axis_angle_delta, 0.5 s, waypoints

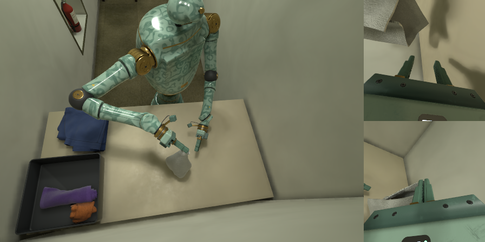R 501 -334 402, 92 29 -27, 38 -41 83, 3. L 503 -195 102, 52 -77 -37, -5 40 -91, 50. Base. Camera 605 -551 1186, -26 34 -90, 66 75 10

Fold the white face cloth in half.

right position: 0.0 0.0 0.0; gripper: 0.0
base: 0.0 0.0 0.0
